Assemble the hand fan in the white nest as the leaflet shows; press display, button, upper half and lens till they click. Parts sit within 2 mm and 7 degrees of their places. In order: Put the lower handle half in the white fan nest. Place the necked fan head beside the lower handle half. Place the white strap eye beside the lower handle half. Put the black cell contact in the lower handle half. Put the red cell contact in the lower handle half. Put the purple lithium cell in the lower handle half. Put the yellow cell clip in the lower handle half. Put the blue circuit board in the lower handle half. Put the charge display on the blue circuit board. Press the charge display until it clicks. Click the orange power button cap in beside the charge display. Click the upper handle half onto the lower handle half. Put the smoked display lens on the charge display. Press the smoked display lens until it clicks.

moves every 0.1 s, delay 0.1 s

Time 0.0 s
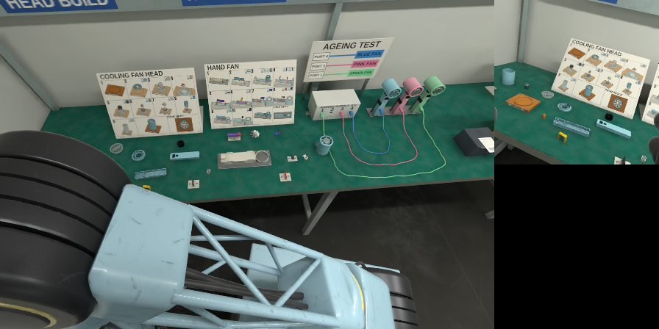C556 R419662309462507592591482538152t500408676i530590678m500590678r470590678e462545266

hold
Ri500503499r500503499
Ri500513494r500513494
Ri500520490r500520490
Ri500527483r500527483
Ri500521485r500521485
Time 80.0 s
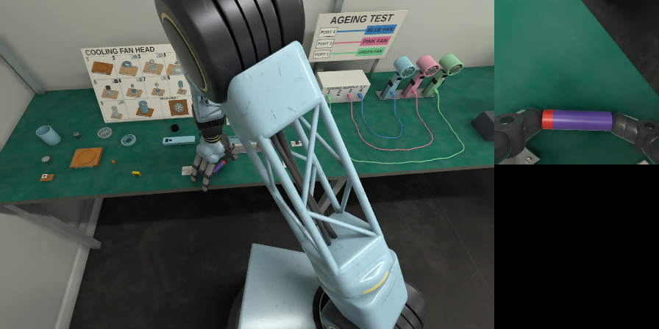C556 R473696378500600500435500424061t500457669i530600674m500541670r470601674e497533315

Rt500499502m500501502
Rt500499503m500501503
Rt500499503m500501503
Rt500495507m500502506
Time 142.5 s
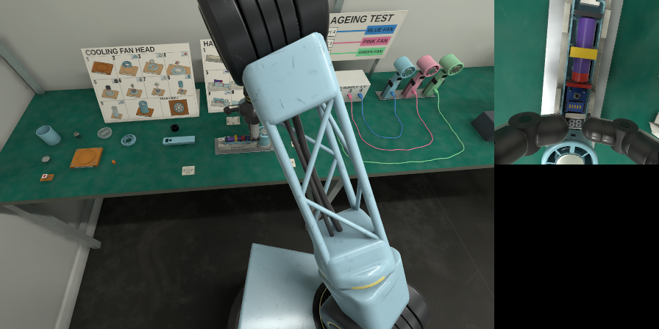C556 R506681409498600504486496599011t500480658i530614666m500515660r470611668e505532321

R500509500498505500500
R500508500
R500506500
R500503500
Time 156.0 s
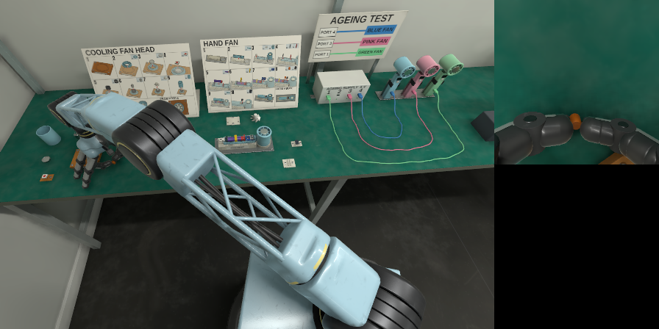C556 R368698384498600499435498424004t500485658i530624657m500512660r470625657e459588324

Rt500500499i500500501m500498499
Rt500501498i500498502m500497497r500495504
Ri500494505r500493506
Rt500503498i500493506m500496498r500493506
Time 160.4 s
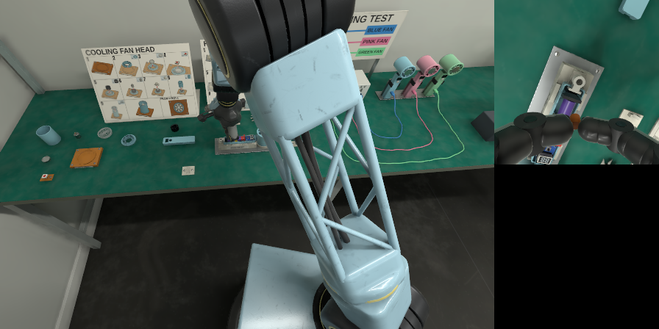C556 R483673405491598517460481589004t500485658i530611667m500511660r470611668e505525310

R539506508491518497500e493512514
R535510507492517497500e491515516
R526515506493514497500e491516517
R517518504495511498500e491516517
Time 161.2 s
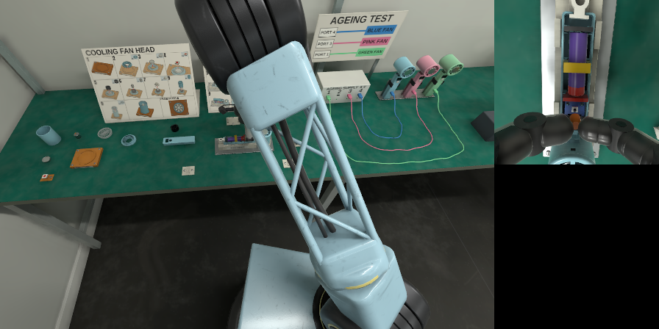C556 R502683409500600502492498600004t500485658i530611667m500511660r470611668e500536321

R500503499500500500500
R501502500
hold
R500500500
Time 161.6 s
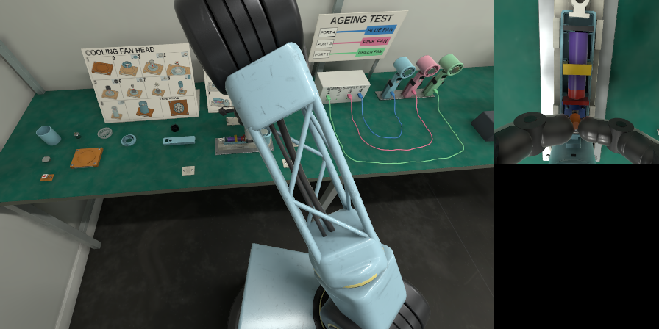C556 R502684409500600502492498600004t500485658i530611667m500511660r470611668e500537322

hold
hold
hold
R501501500502500501500
R501502499503500501500
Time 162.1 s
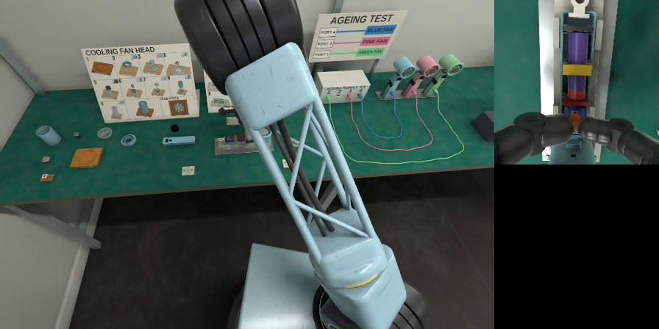C556 R502684409500600502492498600004t500485658i530611667m500511660r470611668e500537322

R501502499
R499503500
R499503500
R500503500
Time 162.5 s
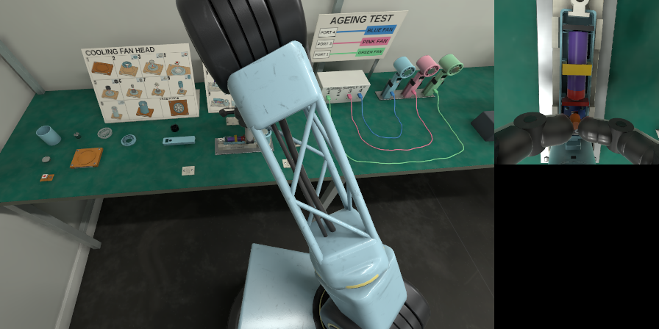C556 R502685409499600505492495600004t500485658i530611667m500511660r470611668e500536322

R500502499
R500503500
hold
hold
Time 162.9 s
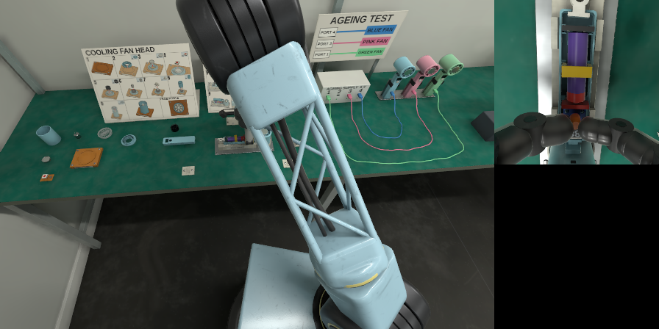C556 R502686409499600505492495600004t500485658i530611667m500511660r470611668e500537322

hold
R500501499t500504498m500495498
Rt500506497i500497502m500492497r500497502
R501503499t500507496i500493504m500490495r500493504
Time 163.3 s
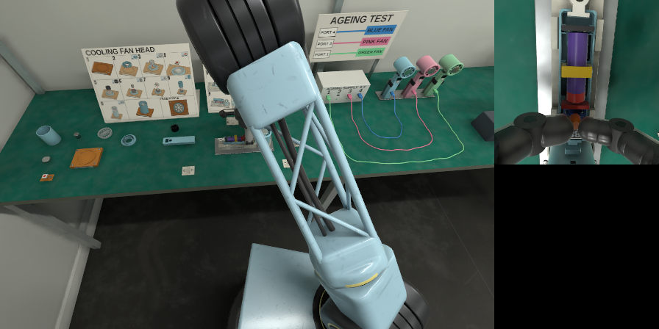C556 R502686409499600505492495600004t500485658i530611667m500511660r470611668e500537322

R501504499i500492505m500489495r500492505
R500505499t500507496i500492504r500492505
R500505499i500493504r500492504
R500506500i500493504
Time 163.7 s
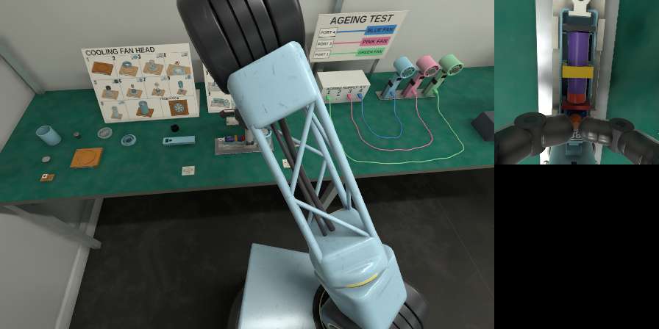C556 R502687409499600505492495600003t500485658i530603672m500512660r470603673e500537323

R500507500
Ri500496502r500497501
hold
R500503499
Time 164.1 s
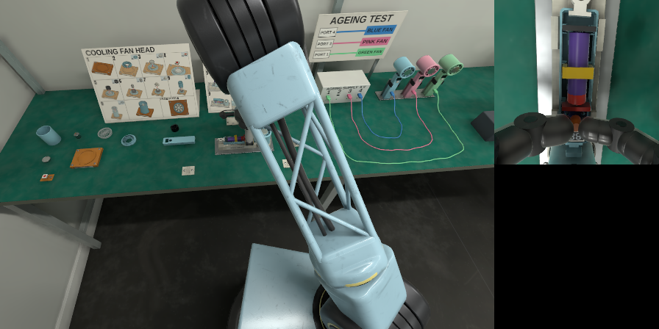C556 R502687409499600505492495600003t500485658i530596676m500512660r470596675e500537323

R500502499
R500500500
hold
R501500500
hold
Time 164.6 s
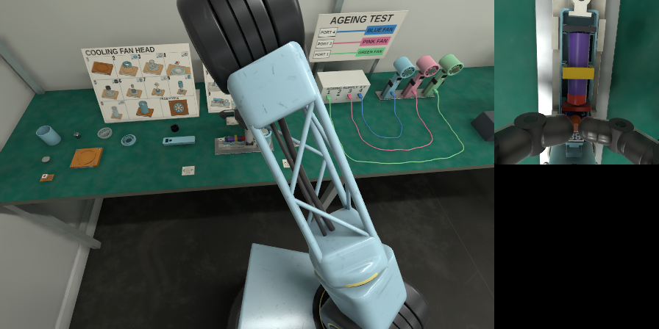C556 R502687409499600505492495600003t500485658i530595676m500511661r470595676e500537323

hold
R500500500
hold
Rt500504498m500494497
Rt500500499m500499500
Rt500499500m500501500
Rt500499500
Rt500499500m500502500
Rt500498500m500502500
Rt500495500m500506500
Rt500494500
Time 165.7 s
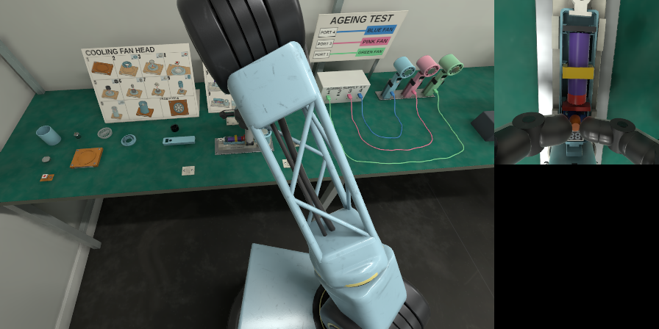C556 R502687409499600505492495600006t500483658i530595676m500513661r470595676e500537323

Rt500497500i500508496r500508496
Rt500501500i500517491m500501500r500519490
Ri500517490r500520488
Ri500516489r500518488
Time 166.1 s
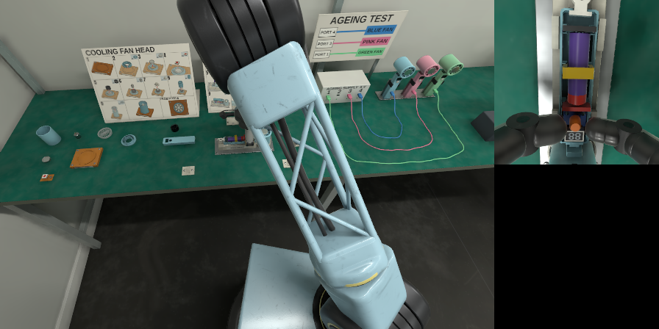C556 R502687409499600505492495600015t500479658i530603672m500518661r470604672e500537323

Ri500514490r500512491
Ri500510492r500508494
Ri500506495m500499500
R500499500t500498500m500501500
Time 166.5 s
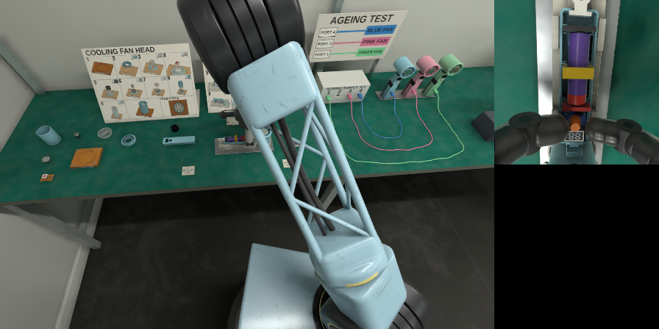C556 R502687409499600505492495600014t500481658i530622660m500518661r470623659e500537323

R500494500t500494500m500505500r500502498
R500490500501498500500t500491500i500501499m500508500
R500487499502494501500t500490500m500509499
R499488499503490501500
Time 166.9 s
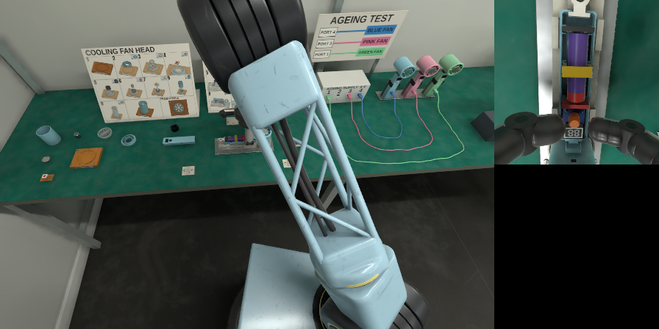C556 R502685409499600505492495600023t500476658i530624657m500522661r470623659e501536322

R498487500505487501500m500504500
R496486499506484500500
R493486499506482500500
R491486500506480500500e511488489
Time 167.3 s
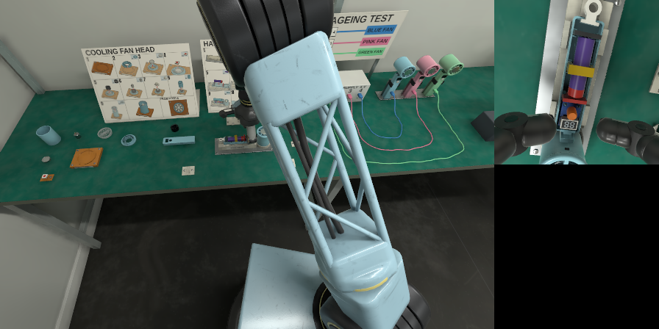C556 R501680408497599511475489596035t500470658i530625657m500528660r470623659e506530318

R488489500507480500500
R486490500507480500500
R484492500507481499500
R484494500507481499500
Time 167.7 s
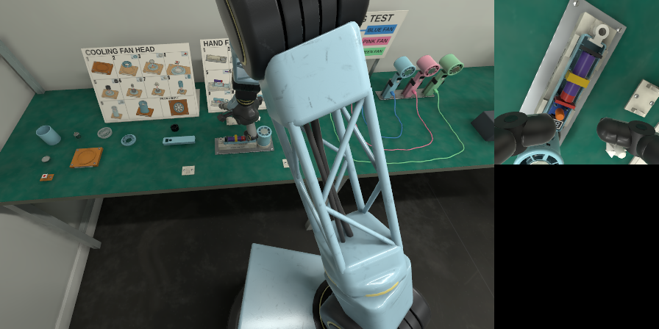C556 R496675409493598519449480584036t500469658i530625657m500528660r470623659e510525314

R482496499507481499500
R484497500507481498500
R483498501507481498500
R482499500507480498500
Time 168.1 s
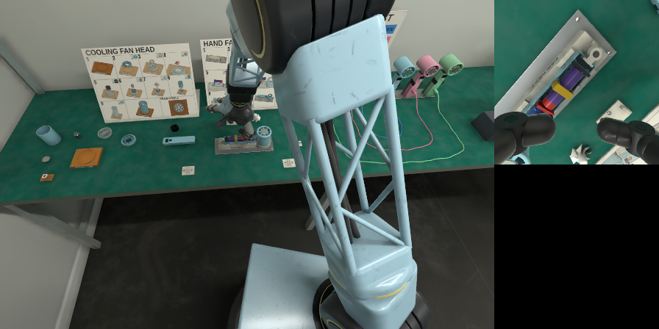C556 R489673409489596526428475565036t500469658i530625657m500528660r470623659e514523313

R483499500507480497500
R482500500506480497500
R481500500505481496500
R482500501504481495500
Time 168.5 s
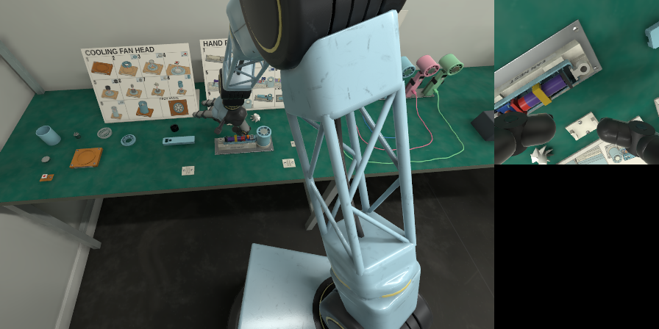C556 R482673409485594531412473540036t500469658i530625657m500528660r470623659e517522313

R481500500504480495500
R481500501503480495500
R482500502503481495500
R482500501503481495500
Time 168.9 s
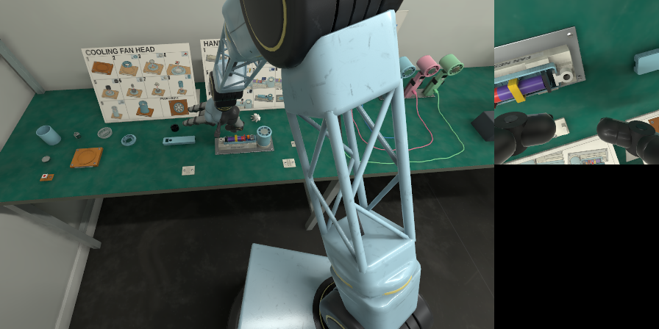C556 R474673409483593531403479513036t500469658i530625657m500528660r470623659e516523315

R481500500504480495500
R482499501504480494500
R481500501504480494500e494504503
R481500500503480495500e495504504
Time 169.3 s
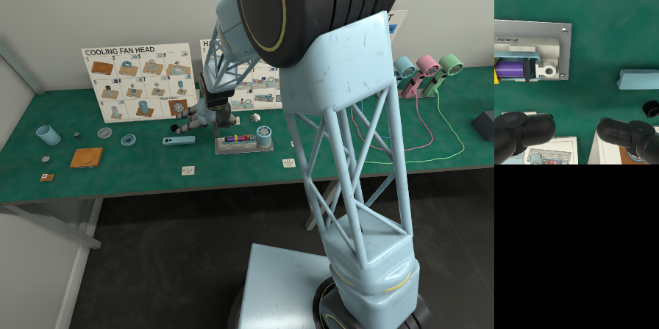C556 R467673410482593531402486484036t500469658i530625657m500528660r470623659e516525317

R481500501504481495500e497504505
R482499501504481495500e498504505
R481500501504480494500
R481499501503480494500
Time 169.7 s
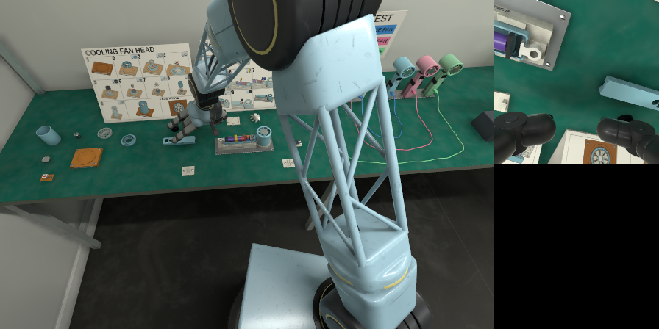C556 R459673410481593531410496458036t500469658i530625657m500528660r470623659e514527318

R482500501502481494500
R482500501500481493500
R482501502499481493500
R482501502499481493500
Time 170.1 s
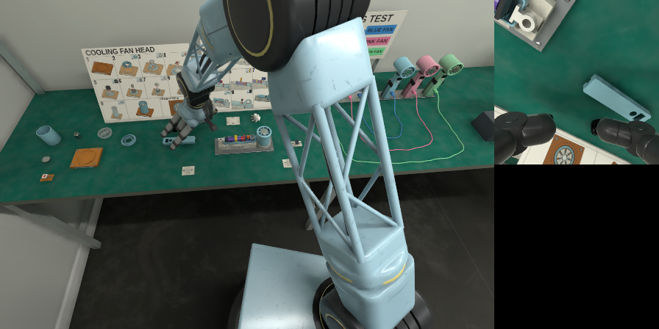C556 R452673410481594528425505434036t500469658i530625657m500528660r470623659e513529321

R483503502498481493500
R482504502498481492500
R483506502497481492500
R484507501496481493500
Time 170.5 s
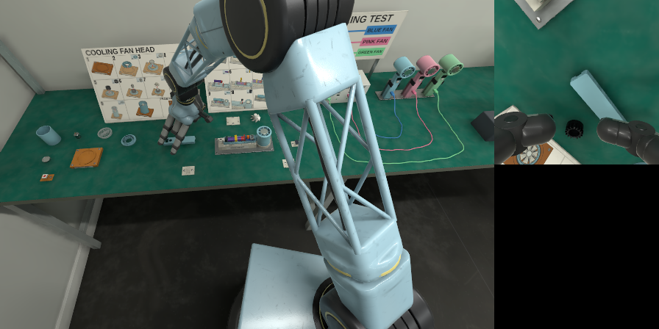C556 R444674411485597521446510416036t500469658i530625657m500528660r470623659e511534327

R486509501496481493500
R487512501496481493500
R489514501495481493500
R492515502494482494500e491523518
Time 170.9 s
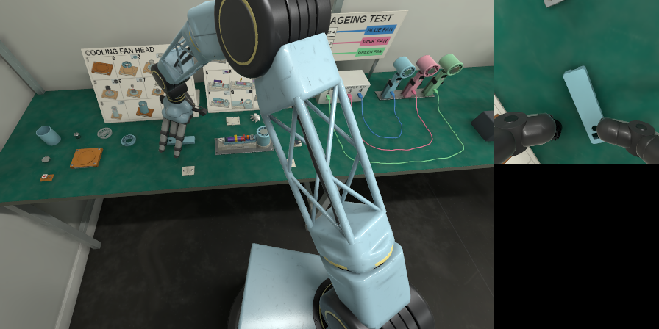C556 R438678411491599513472509404036t500469658i530625657m500528660r470623659e509541334

R494514502494483495500e492522516
R495513501495485495500e494520514
R498511501496487496500
R499509500497490497500
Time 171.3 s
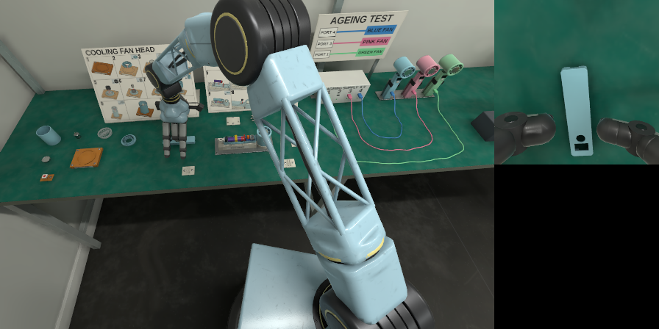C556 R436684412497600503496503400036t500469658i530625657m500528660r470623659e506550341

R499508500498493498500
R499508500498496499500
R500506500
R501503500
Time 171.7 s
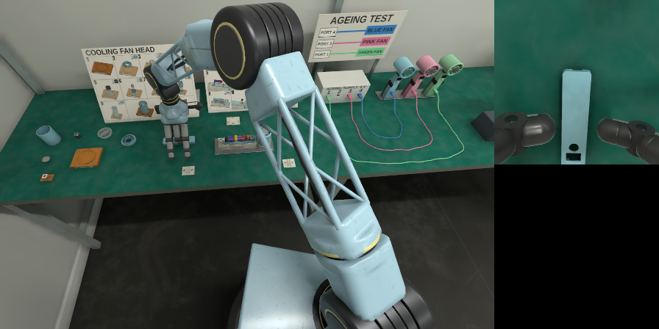C556 R435688412500600499508499400036t500469658i530625657m500528660r470623659e505555344

hold
hold
R500500500
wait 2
R496501499
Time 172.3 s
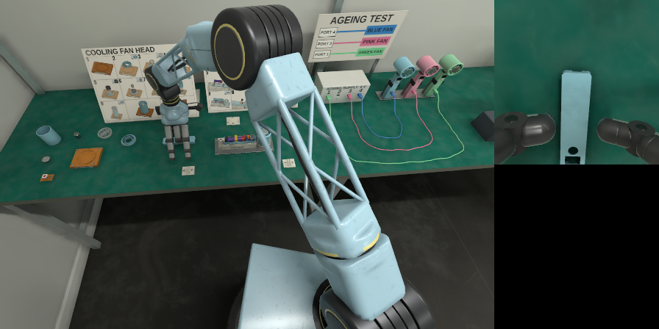C556 R435688412500600499508499400036t500469658i530625657m500528660r470623659e505556345

R491503499
R485508498
R483513498
R487515498
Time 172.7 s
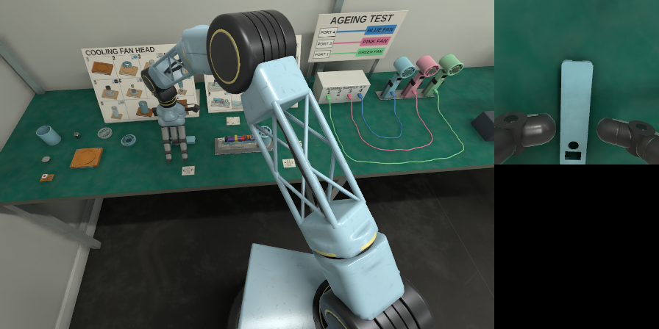C556 R431691411500600499508499400036t500469658i530625657m500528660r470623659e503558345

R494514500
R499510500
R500506500
R500503500500499500500
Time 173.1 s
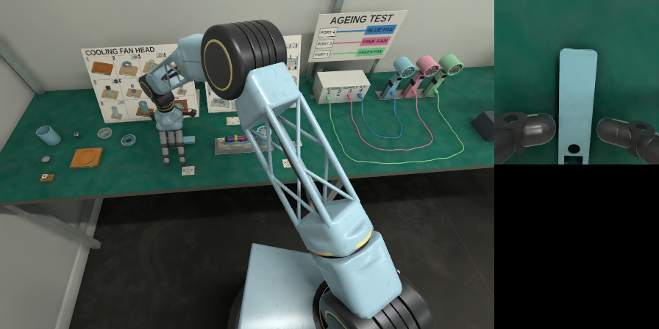C556 R428696411500600499508499400036t500469658i530625657m500528660r470623659e500562346

hold
hold
R500500499
Rt500506500m500496500r500502498
Rt500508500m500495500
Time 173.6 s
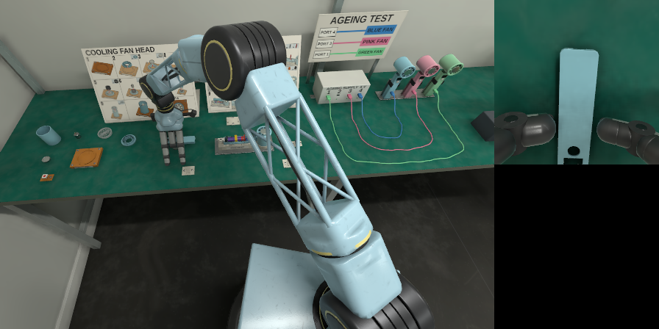C556 R429696411500600499509499400036t500469658i530625657m500528660r470623659e500563347

Rt500506500m500495500
Rm500495500
Rt500502500m500495500
Rt500498499m500499499
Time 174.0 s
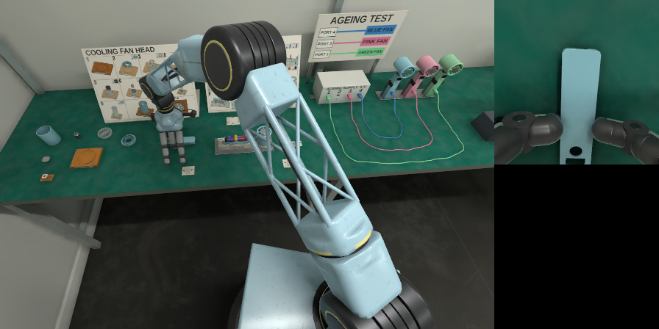C556 R428696411500600499509499400024t500476658i530625657m500523661r470622660e500563347

Rt500499498i500496503m500496497r500501499
Rt500500498i500493506m500495497r500496503
Rt500503499i500492506r500494505
Ri500492506m500496499r500494505
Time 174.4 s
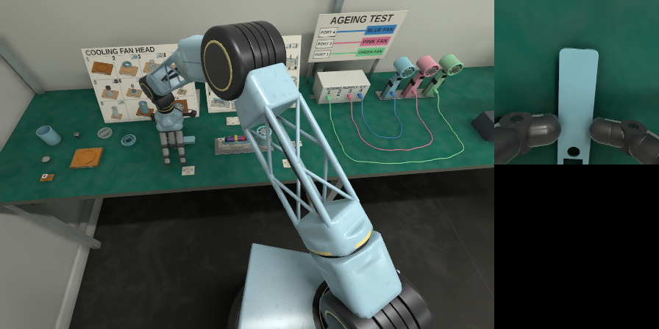C556 R428696411500600499509499400024t500474657i530620661m500521659r470617663e500563347

Ri500492506r500497502
Ri500492505r500497502
Ri500492505
Ri500492505m500495498r500496502
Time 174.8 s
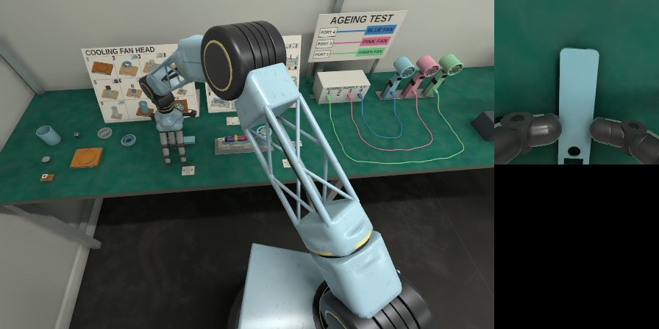C556 R428696411500600499509499400024t500475658i530609668m500522660r470612667e500563347

R501497500
R501494500i500494504r500495503
R500490500501501500500r500494503
R500487500501502501500
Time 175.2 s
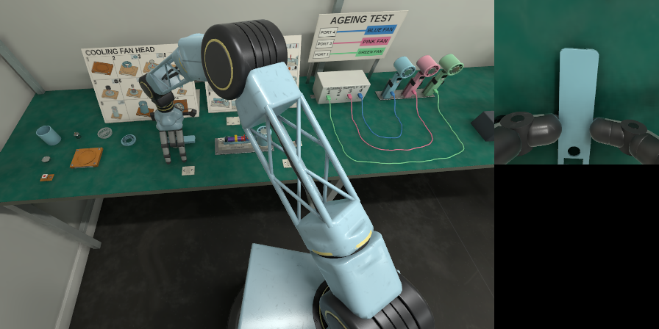C556 R429695411500600499509499400024t500474658i530602673m500522660r470607670e500562346

R500487500502506502500r500495502
R502487500503510503500
R502487499504513504500
R502485498505515505500
